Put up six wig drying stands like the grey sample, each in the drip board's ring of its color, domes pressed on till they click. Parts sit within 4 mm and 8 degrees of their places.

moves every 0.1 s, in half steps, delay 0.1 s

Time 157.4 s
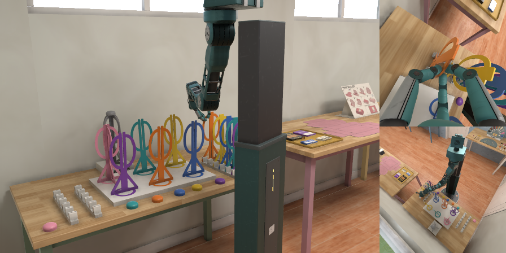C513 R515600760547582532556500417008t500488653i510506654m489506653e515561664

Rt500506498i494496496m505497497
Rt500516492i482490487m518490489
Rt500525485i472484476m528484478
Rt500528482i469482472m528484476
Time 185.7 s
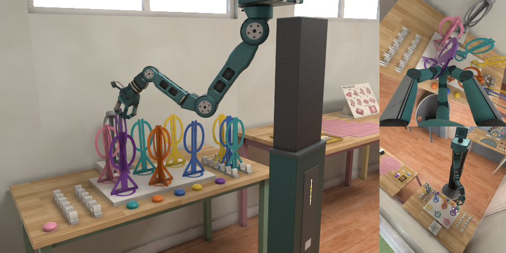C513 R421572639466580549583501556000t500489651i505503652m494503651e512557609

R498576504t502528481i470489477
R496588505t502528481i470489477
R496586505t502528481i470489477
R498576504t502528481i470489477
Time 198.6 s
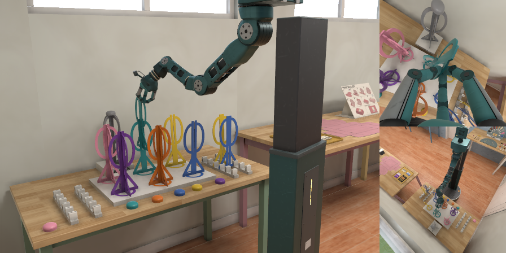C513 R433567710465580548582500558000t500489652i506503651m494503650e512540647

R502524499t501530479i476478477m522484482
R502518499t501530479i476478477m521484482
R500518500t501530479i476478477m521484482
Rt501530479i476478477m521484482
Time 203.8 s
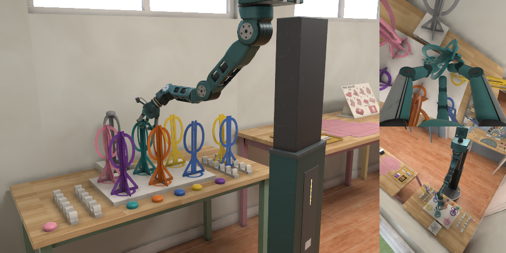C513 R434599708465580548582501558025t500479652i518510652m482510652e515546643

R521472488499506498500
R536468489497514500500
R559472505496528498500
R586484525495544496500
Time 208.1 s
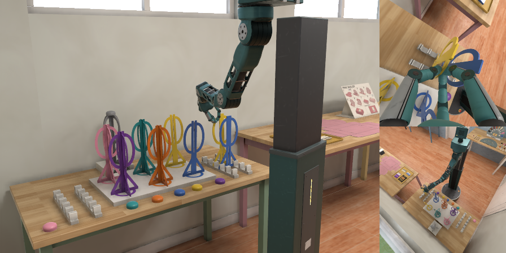C513 R528597739547582532556500417000t500489652i506503650m493504650e538555646

R491432501500492500500i476483479m523484480
R469420505500478497500i476483479m522484480
R446410506500460497500t500527482i473484475m526485477
R432402508500448497500
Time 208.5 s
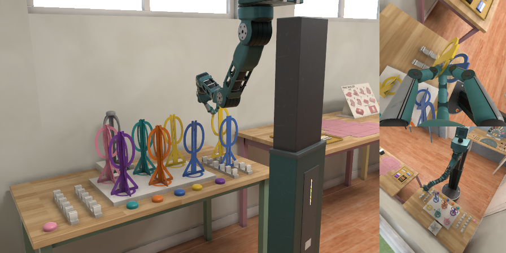C513 R524582740544582537565500424000t500489652i506503650m493504650e536554647

R430396508499442498500
R429392506499440498500
R431392502500438500500
R431392499500436500500
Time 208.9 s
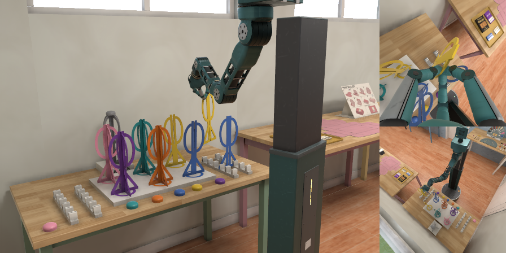C513 R509561741527581552590499456000t500489652i506503650m494504650e533548654

R433390498500436500500
R432390496500434500500
R434392492500434500500i474485477m525486478
R437392490502434499500
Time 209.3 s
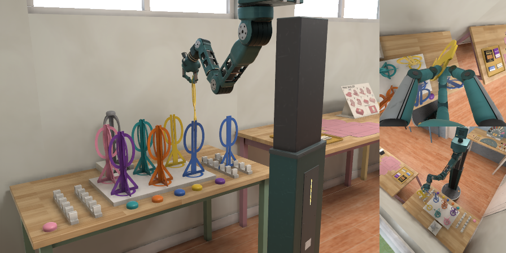C513 R494538741500580560600499501000t500489652i505503649m494503649e530535664

R442398490502436499500
R445420484498442501500
R449448482497450502500
R460480484497464502500
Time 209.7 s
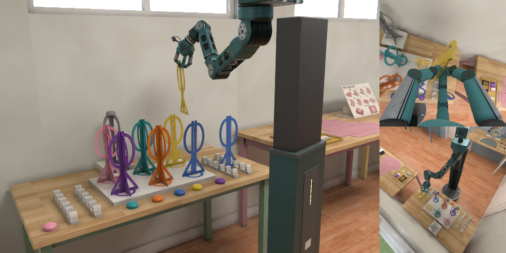C513 R481520738475580555590498543000t500489652i505503649m494503649e528521673

R473498489497478502500
R488504494497490502500
R496502498
hold
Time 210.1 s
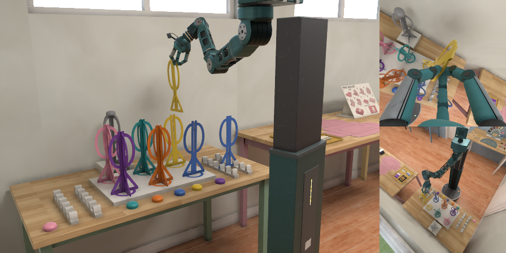C513 R476519736467580549583500556000t500489652i505503649m494503649e528519673

hold
R500498500501500502500
R500496503502498503500
R498498504502498503500
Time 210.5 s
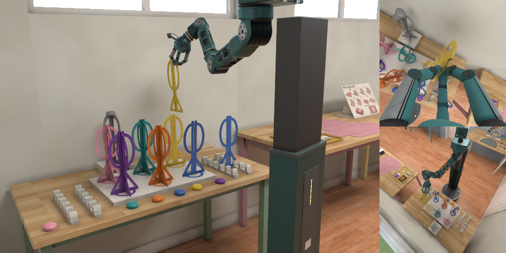C513 R476519736466580550583501556000t500489652i505503649m494503649e528519673

R499500506503498505500
R496502505503498505500
R498504504503498505500
R498502504503498505500
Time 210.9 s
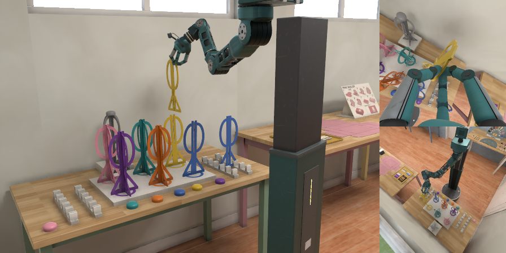C513 R475519737463578551582502557000t500489652i505503649m494503649e529520673

R498500504
hold
R500500500501500502500
hold
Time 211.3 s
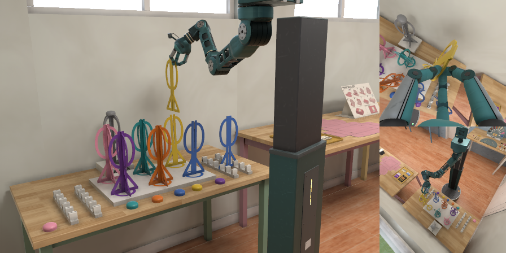C513 R475519738461576551582503558000t500489652i505503649m494503649e529521673

hold
R500508500
R500518500
R500526500
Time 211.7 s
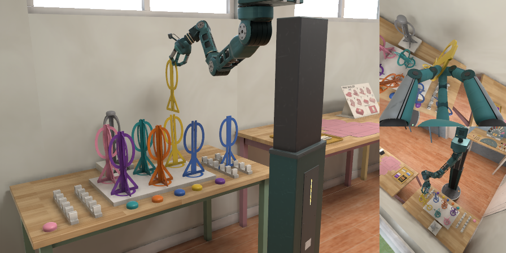C513 R475521738461576552582503558000t500489652i505503649m494503649e530522673

R500526500
R500524500
R499522498
R499514498
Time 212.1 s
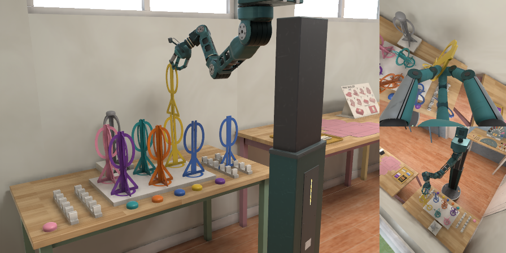C513 R475526738461576552582503558000t500489652i505503649m494503649e530525671

hold
hold
R502526499
R500554500
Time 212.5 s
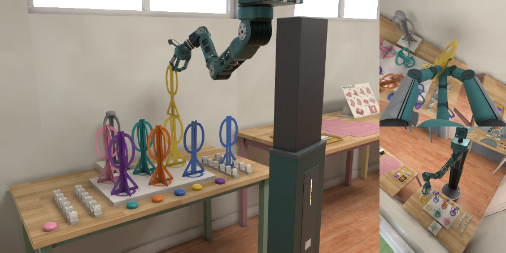C513 R475528738461576552582503558000t500489652i505503649m494503649e531527670

R500584500
R500598500
R502610499
R500608500
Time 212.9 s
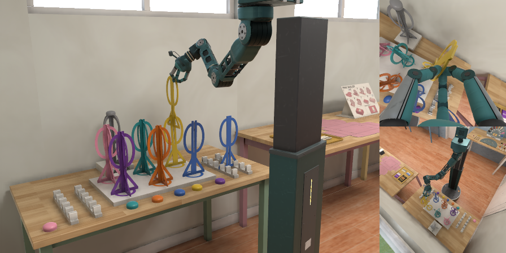C513 R475548738461576552582503558000t500489652i505503649m494503649e533537664

R500598500
R502584499
R502564499
R500544500
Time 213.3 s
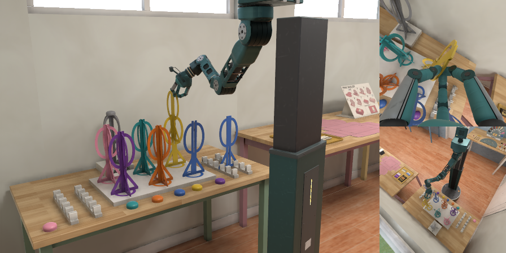C513 R475566738461576552582503558000t500489652i505503649m494503649e535543660

R499530498
R499524498
R502514499
R500504500
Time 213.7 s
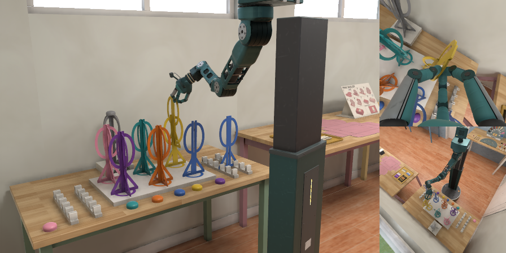C513 R475571738461576552582503558000t500489652i505503649m494503649e535544659

hold
hold
hold
R502524496
R504550495
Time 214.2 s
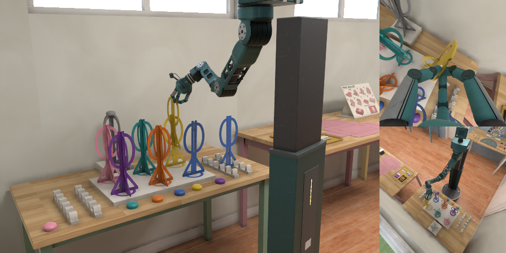C513 R475572738461576552582503558000t500489652i505503649m494503649e535545658

R505576494
R504586495
R504590492
R503578493
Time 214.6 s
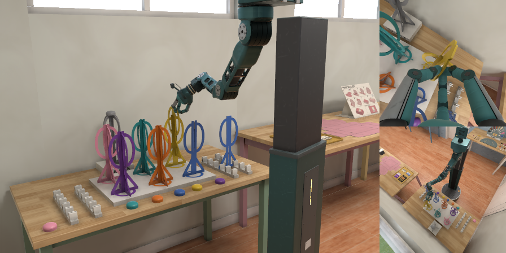C513 R476589736461576552582503558000t500489652i505503649m494503649e537548655

R502558496
R502538499
R500524500
R500518500
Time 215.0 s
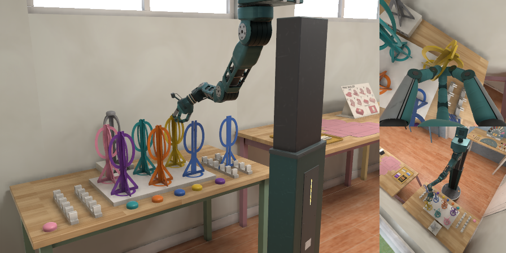C513 R476599736461576552582503558000t500489652i505503649m494503649e537548655

hold
Rm525486479
hold
hold
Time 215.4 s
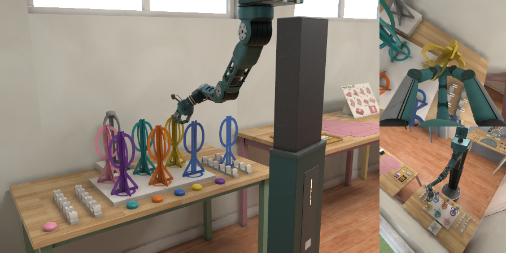C513 R476599736461576552582503558000t500489652i505503649m494503649e537548655

hold
R500502500t500516491i484491489m515491490
R500500500t500502499i498499499m502499499
Rt500499500i501500500m499500500
R500500500t500499500i501501500m499501500
Rt500499499i501501499m499501499
Rt500499499i502501499m498501499
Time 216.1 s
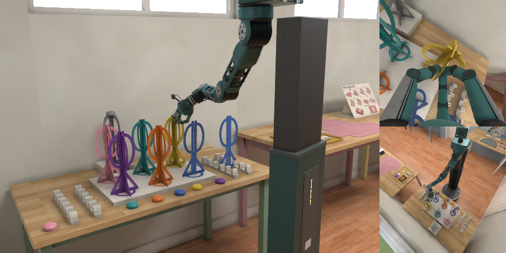C513 R476599736461576552582503558005t500485653i507504650m492505650e537548655

Rt500493499i508505501m493504501
Rt500492499i511506502m493504502
Rt500495500m493504503
R502494496t500499500i504502501
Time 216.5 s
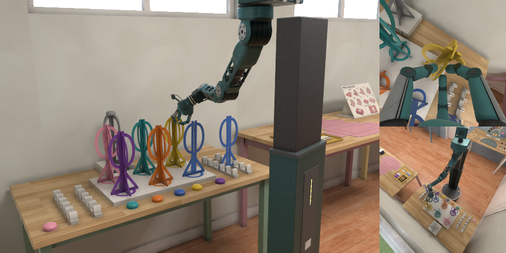C513 R476599736461576552582503558022t500478652i517510651m485509651e537548655

R508484490i501501501m497502501
R519476485499506498500
R533474482498520497500
R547478484495536496500
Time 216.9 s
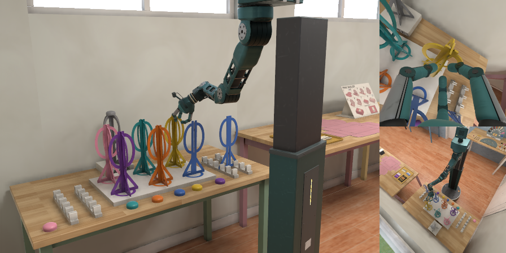C513 R480595733465577553585502553025t500479652i518510652m482510652e539553650

R560486488494552495500
R569492494494562495500
R571496494494568495500
R573494493495570496500
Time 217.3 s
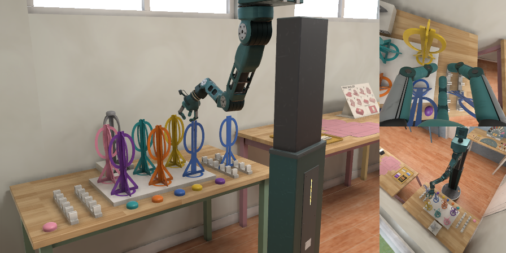C513 R494593732491580559599501515025t500479652i518510652m482510652e542559640

R574494490495570496500
R574496487496568498500
R574496487497568500500
R576498483499570498500
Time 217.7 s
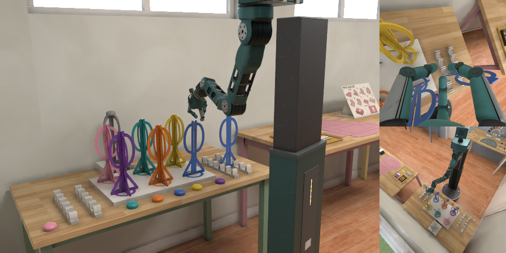C513 R511592729519582553594499467025t500479652i518510652m482510652e542562635

R576500483500570500500
R573502483500566500500
R566502486500558500500
R555502488502548499500
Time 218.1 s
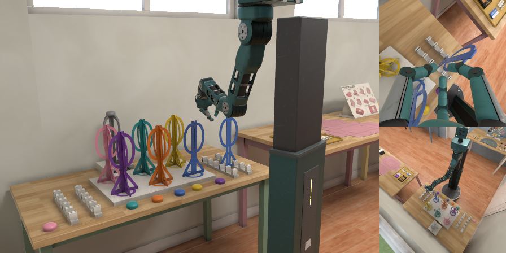C513 R526592726541582539570500428025t500479652i518510652m482510652e542563633

R541506493500534497500
R529510497500522497500
hold
hold
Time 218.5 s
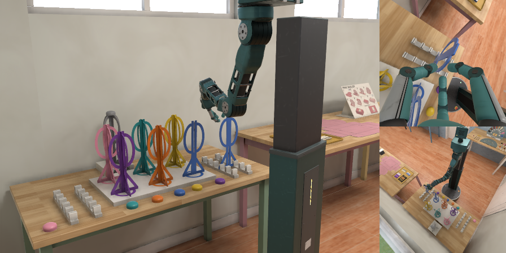C513 R533593724548582532556500417025t500479652i518510652m482510652e542563634

hold
R514516500t500504500i497498500m503498500
R527530501i496498500
R528534505t500504500i496498500m503498500
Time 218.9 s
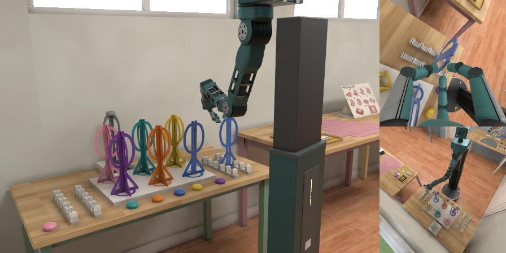C513 R535596724548582532556500417020t500482652i516509652m484509652e544564632

R517526507t500504500i496498500m504498500
R511516505t500504500i496498500
Rt500504500i496498500m504498500
Rt500504500i496498500m504498500
